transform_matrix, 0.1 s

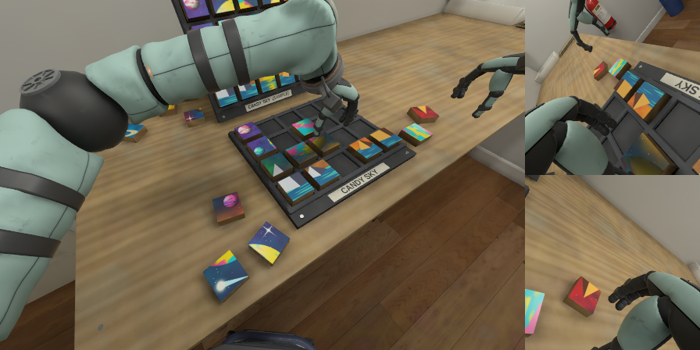R 676 -416 84, 0 0 -100, 100 0 0, 61, tips 12 2 105, 18 76 105, 4 76 105. L 595 -111 75, 4 2 -100, -53 85 -1, 61, tips 13 -2 105, 18 -76 106, 3 -76 105. Base. Head 4 32. Camera 258 4 334, 61 7 -79, 7 -100 -3
right matrix: -0.003 1.000 0.001 0.676 1.000 0.003 0.001 -0.416 0.001 0.001 -1.000 0.084; gripper: 0.061; thumb: 0.012 0.002 0.105; index: 0.018 0.076 0.105; middle: 0.004 0.076 0.105
left matrix: -0.849 -0.527 0.044 0.595 -0.527 0.850 0.019 -0.111 -0.048 -0.007 -0.999 0.075; gripper: 0.061; thumb: 0.013 -0.002 0.105; index: 0.018 -0.076 0.106; middle: 0.003 -0.076 0.105
base: 0.000 0.000 0.000
head: 0.076 0.566

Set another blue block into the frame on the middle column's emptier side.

right gripper: 0.062; thumb: 0.013 0.002 0.105; middle: 0.004 0.077 0.105
left matrix: -0.869 -0.490 0.069 0.607 -0.488 0.872 0.036 -0.045 -0.078 -0.002 -0.997 0.074; gripper: 0.062; index: 0.018 -0.077 0.105
head: 0.074 0.564
